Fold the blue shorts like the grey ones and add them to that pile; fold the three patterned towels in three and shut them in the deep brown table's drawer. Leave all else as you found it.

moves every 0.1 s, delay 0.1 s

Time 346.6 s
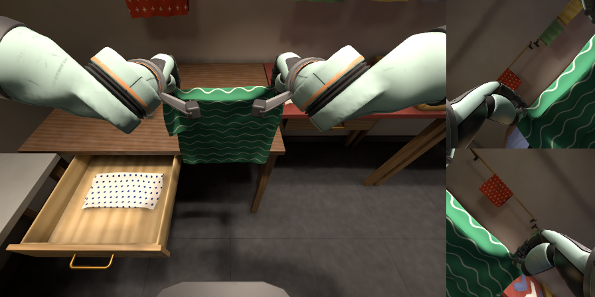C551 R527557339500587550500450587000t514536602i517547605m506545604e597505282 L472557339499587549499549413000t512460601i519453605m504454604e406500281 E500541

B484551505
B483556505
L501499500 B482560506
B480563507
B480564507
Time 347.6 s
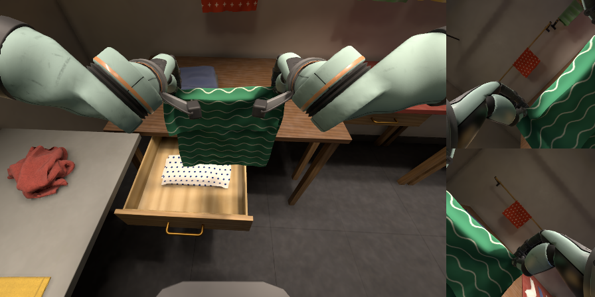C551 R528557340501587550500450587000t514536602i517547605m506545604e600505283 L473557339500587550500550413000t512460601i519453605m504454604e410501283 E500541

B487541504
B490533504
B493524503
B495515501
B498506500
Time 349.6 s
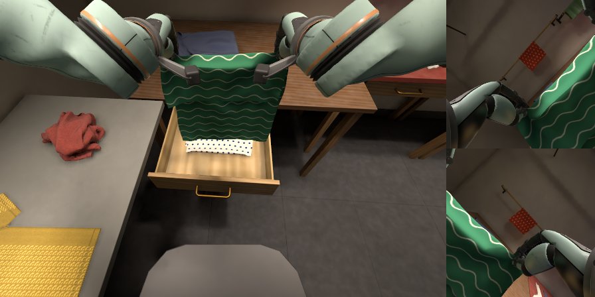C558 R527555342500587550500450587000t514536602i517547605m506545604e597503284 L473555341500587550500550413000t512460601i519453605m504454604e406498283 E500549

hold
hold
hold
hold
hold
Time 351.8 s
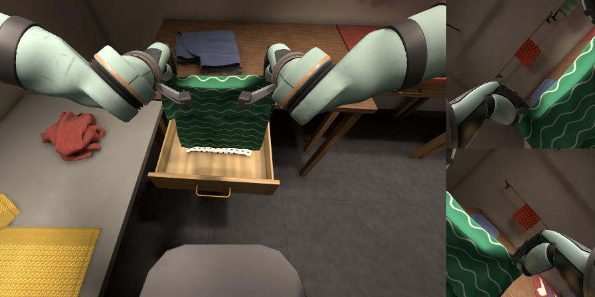C558 R524568340502588548502452588000t514536602i517547605m506545604e590508292 L469569342501588547497547412000t512460601i519453605m504454604e403507287 E500549

R494520497499501500500 L494520500499501500500
R495520497498501500500 L494520500499501500500
R494520497498501500500 L495519500499501500500
R494517497499501500500 L495517500499501500500
R496515497499501501500 L495515499499501499500
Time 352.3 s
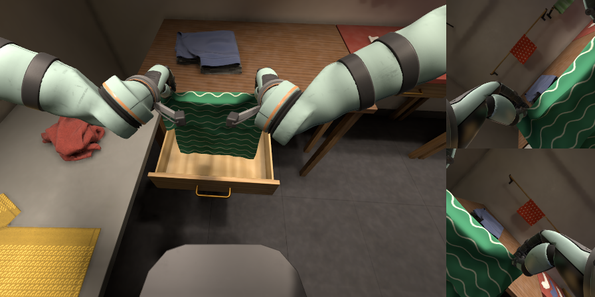C558 R520581339503589545505455589000t514536602i517547605m506545604e582514298 L466581342502589545495545411000t512460601i519453605m504454604e401514289 E500549

R497511498 L497511499499501499500
R498507498500501500500 L498507499
hold
R500500498
hold
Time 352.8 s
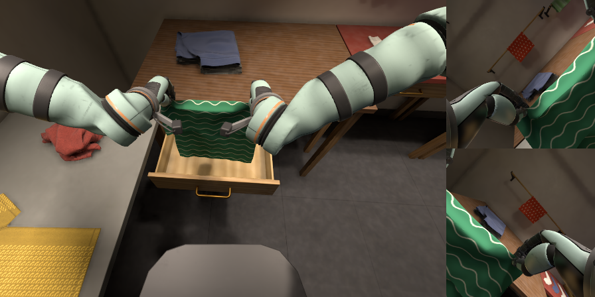C558 R519586339503590544506456589000t514536602i517547605m506545604e579518301 L464587342504590544494544410000t512460601i519453605m504454604e399518290 E500549

L501499499
hold
hold
R501501502499500500500 L500501501e504498502
R501504505 L500504505499500501500e504499503
R502508509499500500500e500506503 L501508510498500501500e506505506
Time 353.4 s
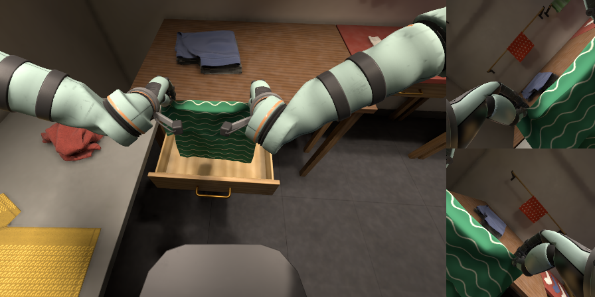C558 R519587339503590543506457590000t514536602i517547605m506545604e579518301 L464588343504590544494544410000t512460601i519453605m504454604e400517291 E500549

R502512514498500500500e499508503 L502512514498500500500e506509508
R501513516498500500500 L502513515498500500500e506508508
R501515515498500501500 L501515514498500500500e507509509
R502514515498500501500 L501514515498500500500
R502514515498500500500 L502513515498500500500
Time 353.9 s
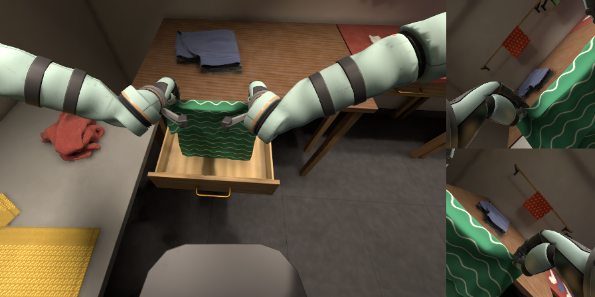C558 R519595347503592540507460592000t514536602i517547605m506545604e579523302 L465595351503592540494540408000t512460601i519453605m504454604e403521294 E500549

R502514515498500500500 L502514515498500500500
R502514514498500500500 L502515515498500500500
R501514514498499501500 L501514515498500500500
R501515515498499501500e496510503 L501514514498500500500
R502515515498500500500 L502514514498500500500
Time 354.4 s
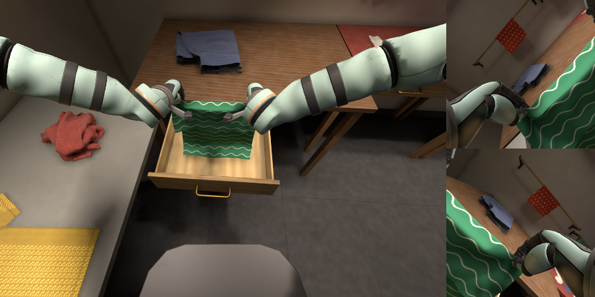C558 R520604356503594535506465593000t514536602i517547605m506545604e578530304 L466605360503594535494535407000t512460601i519453605m504454604e407527298 E500549

R502514514498500500500 L501515515498500500500
R501514515498500501500 L501515515498500500500e513511508
R501515515498500501500 L501514514498500501500e514511508
R502515514498500500500 L502514514e513511507
R502514514498500500500 L502514515498500500500
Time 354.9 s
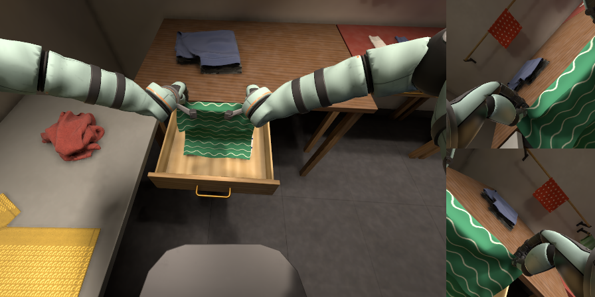C558 R521614365503595531507469595000t514536602i517547605m506545604e575536306 L466614369502595531493531405000t512460601i519453605m504454604e413532302 E500549

R501514514498500500500 L501514514
R501514514 L501515514498500500500
R501515514498500501500 L501515514498500500500
R502515515498500501500e489513502 L501515514498500500500
R502515514498500500500 L502514514498500500500
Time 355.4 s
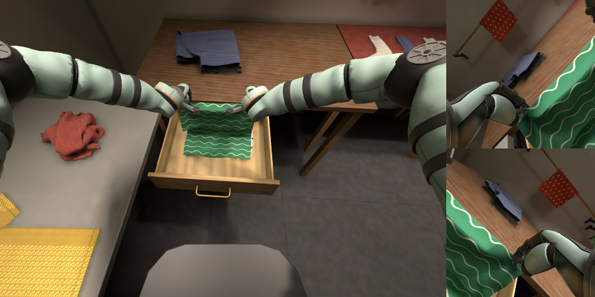C558 R521623374502596526507474596000t514536602i517547605m506545604e572543307 L467623377502596527493527404000t512460601i519453605m504454604e419539305 E500549

R502514514498500500500 L501515514
R501514512 L501514513499500501500
R500512510499500500500 L501511511498500501500
R501508508499500500500 L501508508
R501505505 L501505505
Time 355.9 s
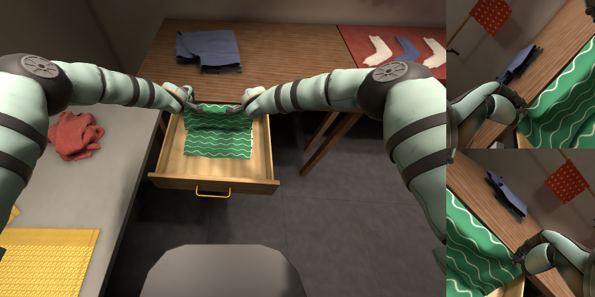C558 R522632381502597523507477597000t514536602i517547605m506545604e566550308 L468632385502597523493523403000t512460601i519453605m504454604e427547307 E500549

R501502502 L500502501
R500499500500500500500
R500498499
hold
hold
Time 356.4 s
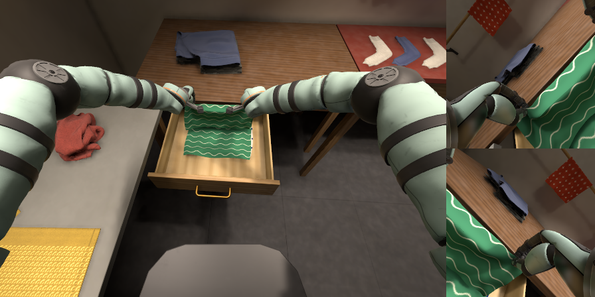C558 R522633382502597523507477597000t514536602i517547605m506545604e564552308 L468633386502597523493523403000t512460601i519453605m504454604e429550307 E500549

hold
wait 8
R500500495 L500500496
R500502492 L499502493e502501500
R499505489 L499505489
R499507486 L499507485
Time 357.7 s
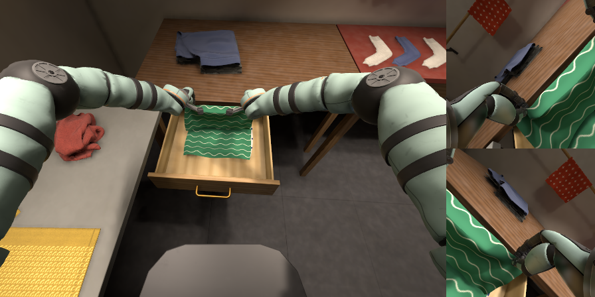C558 R522634381502597523507477597000t514536602i517547605m506545604e565553308 L467634385502597523493523403000t512460601i519453605m504454604e429550307 E500549

R499508485 L499508484
R499508485e500504500 L499508485
R500508485e500504500 L499509485499500500500
R499508485e501506499 L499509485
R499509485e501507498 L499508485
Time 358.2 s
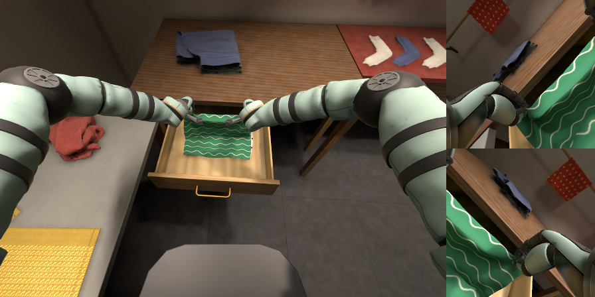C558 R521639374502597523507477597000t514536602i517547605m506545604e567554307 L467639377502597523493523403000t512460601i519453605m504454604e425552306 E500549

R500509485e501508498 L499508485
R500509486e501508498 L499509486
R499509486e500508499 L499510486
R499509486e500508499 L499509486
R499510486e500508498 L499509486
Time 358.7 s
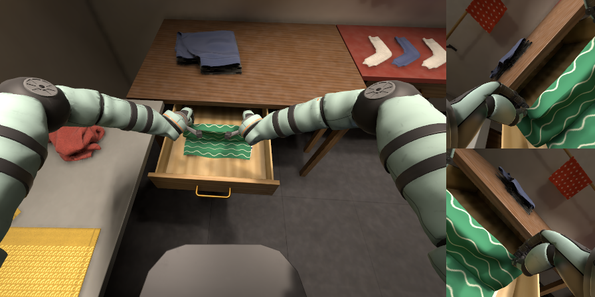C558 R521645366502597523507477597000t514536602i517547605m506545604e568558307 L466645370502597523493523403000t512460601i519453605m504454604e421556305 E500549

R500510487 L499510486
R499509486 L499509487
R499510486499500500500 L500510487
R499510487 L499510487
R499510488 L499510487499500500500
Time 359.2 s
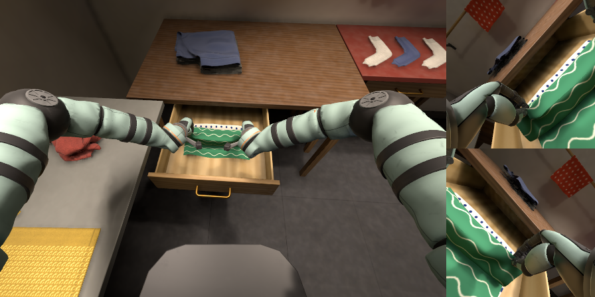C558 R520651359502598522507478597000t514536602i517547605m506545604e569563306 L466651363502597522493523403000t512459601i519453605m504454604e419561303 E500549

R499511487 L499510487
R499511487 L499511487e501509498
R500510487 L499510487e502508498
R500510487 L499511487
R500511488499500500500 L500511488
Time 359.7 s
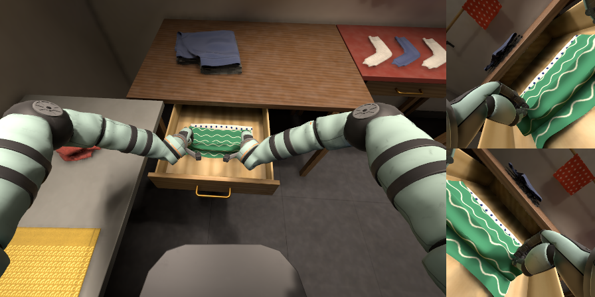C558 R520658353502598522507478597000t514536602i517547605m506545604e569569304 L465658356502598522493522403000t512459601i519453605m504454604e418565302 E500549

R499510489e496507499 L500510489
R499508490 L500508491
R499506493 L500506493499500500500
R500504495 L500504494
hold
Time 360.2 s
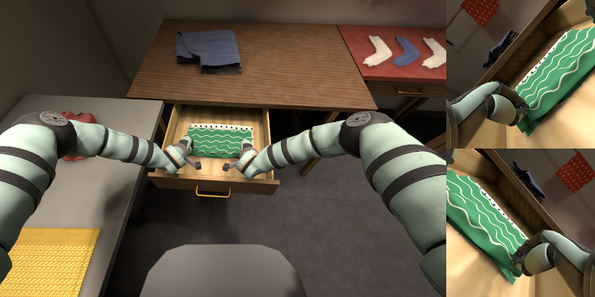C558 R519664347502598521507479598000t514536602i517547605m506545604e568573303 L465664351502598521493521402000t512459601i519453605m504454604e417570300 E500549

hold
hold
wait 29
R501499498 L499499498
R501499496499500500500 L499499496
R501499496 L499499496
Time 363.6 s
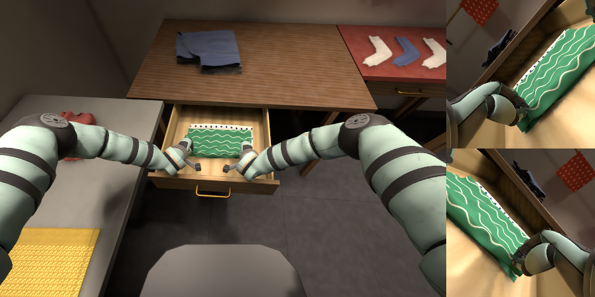C558 R519665346502598521507479598000t514536602i517547605m506545604e568573303 L465665350502598521493521402000t512459601i519453605m504454604e417571300 E500549

R501499496 L499500496499500500500
R501500496499500501500 L499500496
R500500497 L500499497
R500499498 L500499498
hold
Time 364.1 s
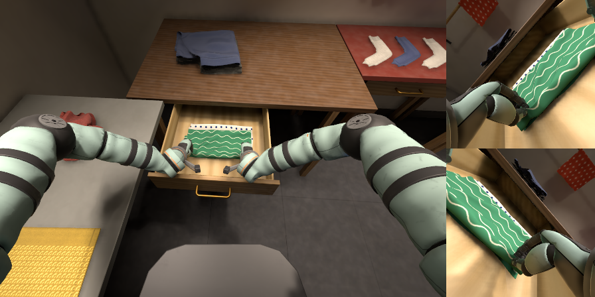C558 R520665345501598519507481598000t514536602i517547605m506545604e569573302 L464665349502598520493520402000t512459601i519453605m504454604e416571300 E500549

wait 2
Rt503527485i499478489m498491495 Lt505474484
Rt502523488i499481491m498492496 L500498499499500500500t503482490i497518491m500507496
Rt501517492i499485494m499494497 Lt501498499i498507497m500501499
Rt500504499i500495498m500501500 Lt500509503i498499500m500498501
R500498498499500500500t499492502i500504500m500506501 Lt500515503i498495500m500495501
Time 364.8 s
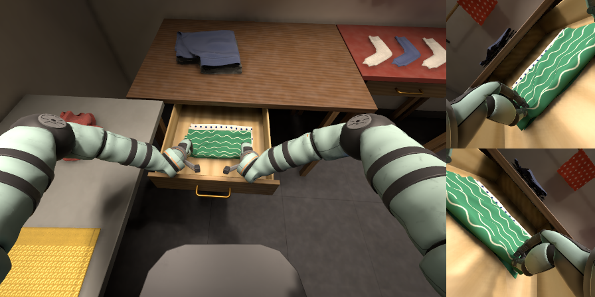C558 R520665345501598519507481598000t513536603i516547605m504545604e569573302 L464665349502598519493519402000t513460602i519452606m503453605e416571300 E500549

Rt500493502i502502500m499505501 Li499497499m500497500
Rt499487501i501508500m499509500 L500498498499500500500t501512501i500493500m500493500
R501499498499500500500t500495500i501503500m500503500 L500498497t500503500i500498500m500498500
R500498496t500493500i500507500m500506500 L500498496499500500500t500505500i500494500m500494500
R499496493498500500500t500498500i500502500m500502500 L500497493498500500500t500501500i500498500m500498500e502495502
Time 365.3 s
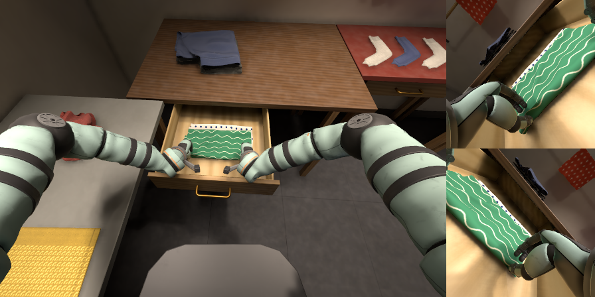C558 R520665344501599517507483598015t513526604i518553605m503553605e569573303 L464665348502598518493518402016t513475604i518447605m503447605e416570300 E500549

R499493490t500494500i500506500m500506500 L499493490498500501500t500505500i500494500m500494500
R500490490498500500500t500498500i500502500m500502500 L499489490498500501500t500502500i500498500m500498500
R500485494499500500500t500495500i500505500m500505500e503489504 L500484495500500500500t500505500i500495500m500495500
R500479500501500500500t500498500i500502500m500502500e503485505 L501479500t500502500i500498500m500498500
R500475502502500500500t500495500i500505500m500505500e504484504 L500476502501500500500t500505500i500495500m500496500
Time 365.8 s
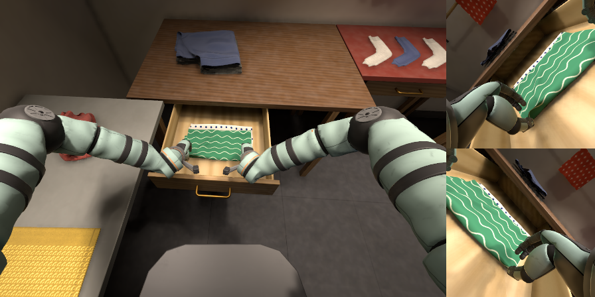C558 R519660341501599515507485599026t513520604i518559605m503559605e571569304 L464660345501599516493516402026t513480604i518441605m503441605e414566300 E500549

R501474503502500500500t500497500i500502500m500502500e505483503 L501474503502500500500t500502500i500498500m500498500
R501475503502500500500t500496500i500503500m500503500 L501474503503500500500t500504500i500497500m500497500
R501476503503500500500 L501475503503500500500
R500477504503500499500t500497500i500503500m500503500 L500477504503500500500t500503500i500497500m500497500
R500477505503500499500 L500477505503500500500e498486502
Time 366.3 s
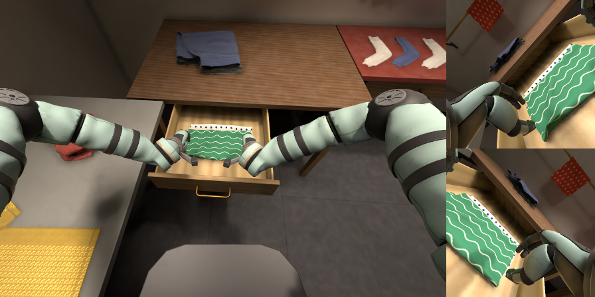C558 R520647343501598520507480598034t512516604i518563605m503563605e574561305 L464647347501598520493520402034t513484604i518437605m503437605e411558301 E500549

R501479504503500500500t500498500m500502500e502486502 L500479504502500500500t500502500i500498500m500498500e499486502
R501482503502500500500t500498500i500502500 L501482503502500500500t500502500e499489501
R501486502502500500500 L501486503i500499500m500499500
R500490501 L501491501501500500500
R500494501 L500494500
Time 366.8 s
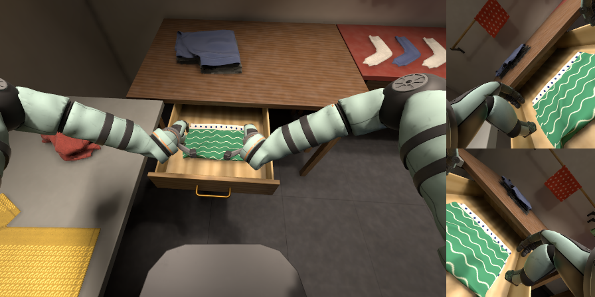C558 R520637345502597524507476597039t512513604i518566605m503565605e576554306 L464638349502597524493524403039t512487604i518435605m503435605e409551301 E500549

L500497500
hold
hold
hold
Le491514494
L501498499e481529486
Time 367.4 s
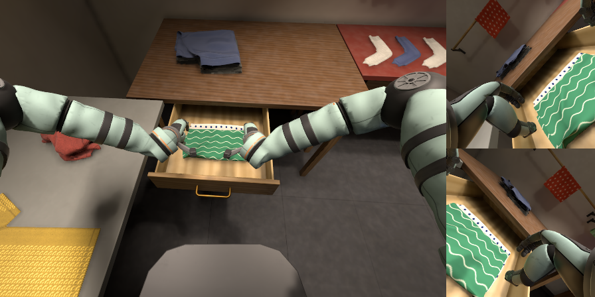C558 R520637346502597524507476597040t512513604i518566605m503565605e576554306 L464637350502597524493524403040t512487604i518435605m503434605e409550301 E500549

Le480534483
L499499499501500499500e483535482
Le486536481
Le490537480
Le493538479
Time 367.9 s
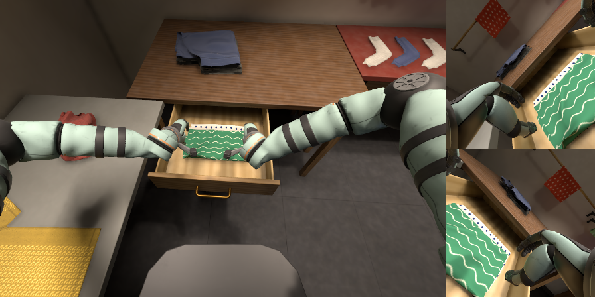C558 R520637346502597524507476597040t512513604i518566605m503565605e576554306 L465637350502597524493524403040t512487604i518435605m503434605e399567292 E500549

Le497538478
Le500532481
R500498499
hold
hold
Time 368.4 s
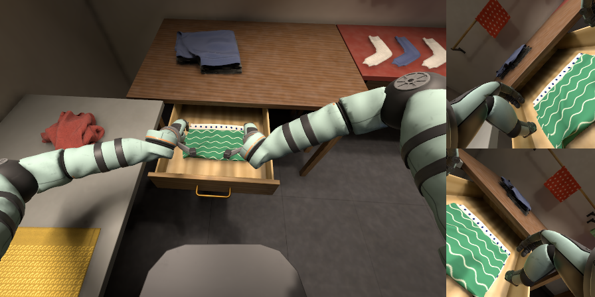C558 R520637346502597524507476597040t512513604i518566605m503565605e576554306 L464637350502597524493524403040t512487604i518435605m503434605e397583282 E500549

hold
Re507512496
Re517528490
R501499499e521536486
Re519539483
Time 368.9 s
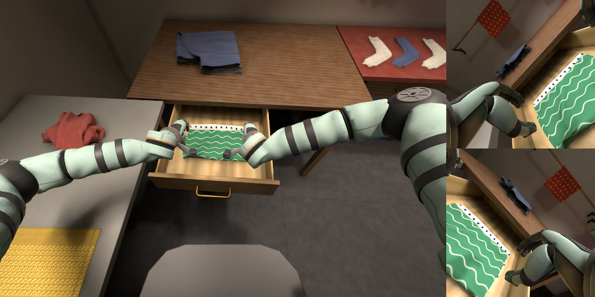C558 R520637346502597524507476597040t512513604i518566605m503565605e580559304 L464637350502597524493525403040t512487604i518435605m503434605e397583282 E500549

Re515540481
Re511540479 L500498499
Re507540478
R501499499501500500500e503530482
R501499499e501514492
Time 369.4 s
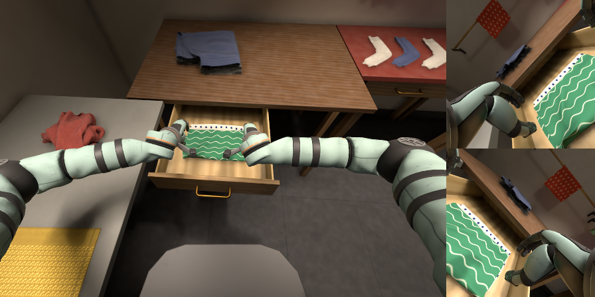C558 R520637346502597523507477597040t512513604i518566605m503565605e587581293 L464637350502597524493524403040t512487604i518435605m503434605e397583282 E500549

hold
hold
hold
R505497498499499497500 L495497499500500504500
R511495497498499493500 L489495500499501508500
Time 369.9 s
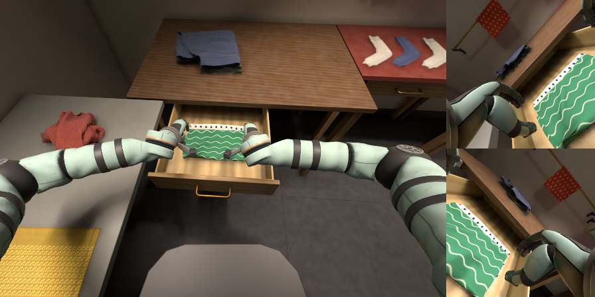C558 R520637346503597524506476597040t512513604i518566605m503565605e588584291 L464637350501597524493524403040t512487604i518435605m503434605e397583282 E500549

R517492497497498488500 L483493501498501512500
R521490497496497485500m500501500 L479492502498501515500
R523489497495498483500 L477489503498502517500
R523487498495498483500 L477488503497502517500
R522486499495497483500e503484506 L477487503497501517500
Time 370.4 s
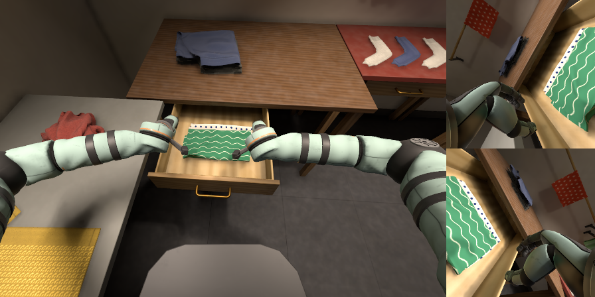C558 R531633345527595518497483598040t512513604i518566605m503566605e591580292 L452633351477595521484518403040t512487604i518435605m503434605e395578284 E500549

R523486499496497482500 L477486504498501517500
R522484500497497483500 L478485504499502517500
R522482501497497483500 L478483505499503518500i500499500m500499500
R521480502497496482500 L478481506499503518500
R520479503497496482500 L479480506500503517500
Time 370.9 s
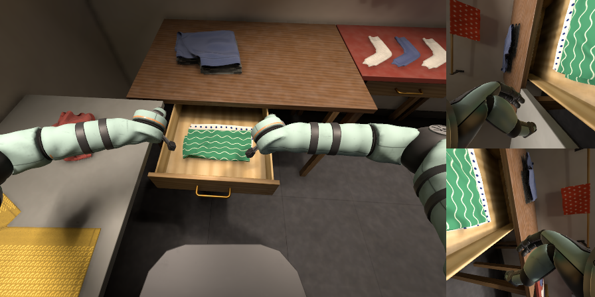C558 R545624345555582514486492599040t512513604i518566605m503566605e594572294 L439625354448583520476508403040t512487604i518434605m503434605e393571286 E500549

R519479504498497483500 L480479507500502517500
R518478504498497483500e501485505 L481479507500502518500e501486506
R517477504498496482500e500484505 L482479507500503518500
R516477505499495483500t500499500e500486504 L483477508500504517500t500501500
R515476506499496483500 L483476509501504517500
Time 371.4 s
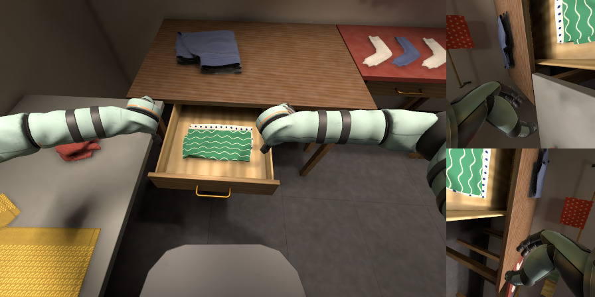C558 R556612348578560517477502597040t512513604i518566605m503566605e595564296 L427614359425562523469499405041t512487604i518434605m503434605e392563288 E500549

R514475507499496483500 L484476509501503517500
R511475508499495483500 L486476510501503517500
R508476508500495482500i500501500m500501500 L489476510501504517500
R505476508500496482500 L491476509501504517500
R503475509500496483500 L491476509502504517500
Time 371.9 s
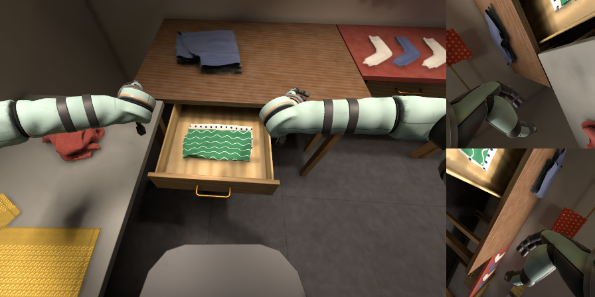C558 R562598353592532524471512595042t512512604i518566605m503566605e596557297 L419600365411535530464489407041t512488604i518434605m503434605e392557289 E500549

R502475509501495483500 L492476510502504518500
R502475509501495483500e494484505 L493475510502504517500e505488505
R502477510500495483500 L495477510501504517500
R501477510500495483500 L497477510501504517500
R498478510501495483500 L499479509502504517500
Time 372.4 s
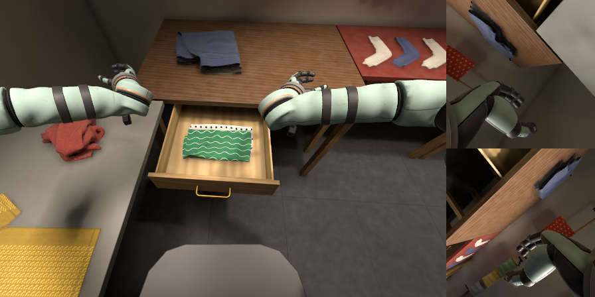C558 R564585359594501533468522592042t512512604i518567605m503567605e593550300 L415587371407503538462479410041t512488604i518434605m503434605e393551291 E500549

R496479510501495483500 L500479510502504517500i500499500m500499500
R493480510501495483500 L502480510502505517500
R490480510501495483500 L504480509502505517500
R488482510500495483500e485485506 L504482509502504517500e508491506
R487483510500495483500t501499500 L505483509502505517500t500501500
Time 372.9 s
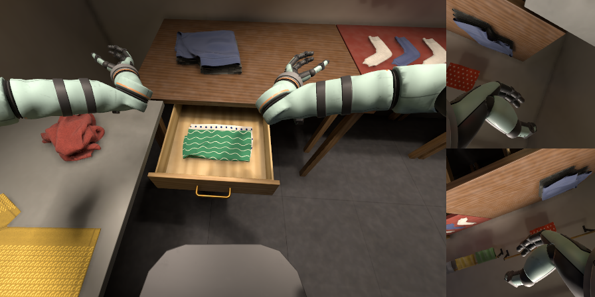C558 R560573366586470541468532589042t512512604i518567605m503567605e589544302 L415575377415472545463470412042t512488604i518433605m503433605e395548293 E500549

R485485510501494484500 L506485509501505517500
R484487510500494484500 L508487509501505517500
R482488510500495483500 L510487509501505517500
R480489510500495483500i500501500 L512489508501505517500
R478492510500494484500e476490506 L513492508501505517500
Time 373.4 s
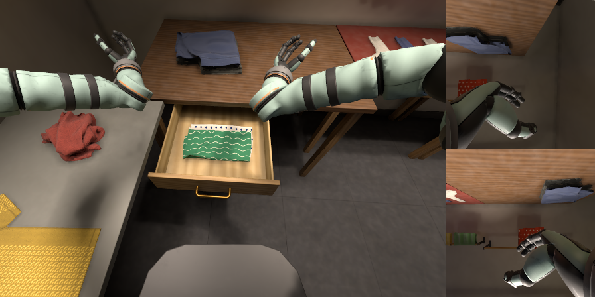C558 R550566373567444549471541586043t513512604i518567605m503567605e581538305 L420568384433446551467460415043t512488604i518433605m503433605e399544296 E500549

R477496510500494484500 L514496508500505517500
R476498510499494484500 L515498508500506517500e514496508
R475499510499494484500m500501500 L516499508500506517500
R473501510499494484500 L518500507500506517500
R472502510498494484500 L518502507499505517500
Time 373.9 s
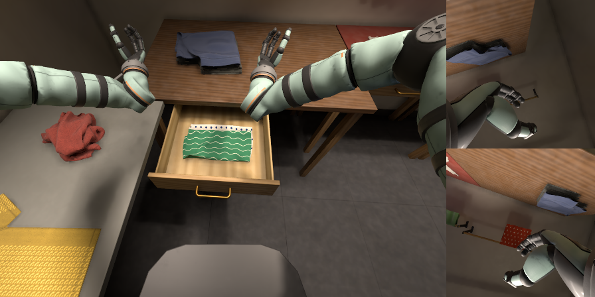C558 R535564380541427555476550583043t513512604i518568605m503567605e568534307 L429566389460428556473450417043t512488604i518433605m503433605e405542299 E500549

R471502510498494484500 L518503508499506516500
R471503510498493484500t500499500 L519504507499507516500t500501500i500499500m500499500
R471507509497493484500e483508501 L519507506498507517500
R470510509497493484500e489514501 L520510506497506516500
R473512508497493486500e489516501 L519511506498506514500
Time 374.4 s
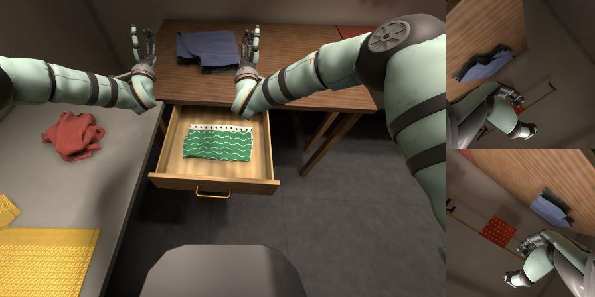C558 R517567386510421561484559579044t513511604i518568605m503568605e556535308 L441570394492421561481441422044t512489604i518432605m503432605e411541302 E500549

R477512507497494488500e490515501 L516511505498505513500
R482509504498496491500e492513500 L513509503498504510500
R488506502499497494500e494510500 L509506501499503506500e505509502
R494502500499498497500 L504501500500501503500e501507500
hold
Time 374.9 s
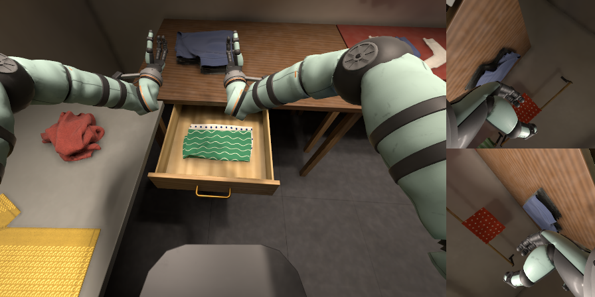C558 R506573389490423564488564576044t513511604i518568605m503568605e552542308 L448576396511423563486436424044t512489604i518432605m503432605e416543304 E500549

hold
hold
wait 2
R502498499
hold
hold
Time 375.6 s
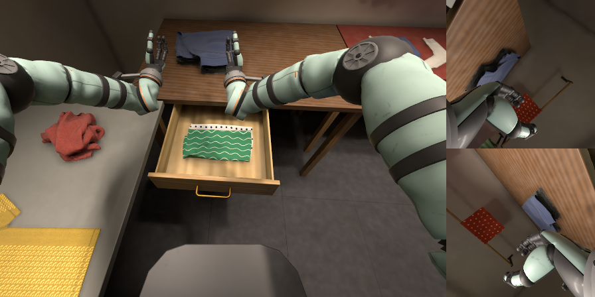C558 R506573389490424564488565575044t513511604i518568605m503568605e552542308 L448576396511423563487436424044t512489604i518432605m503432605e416544304 E500549

hold
B500498500
B502492500
B505483500
B507474499
B508465499
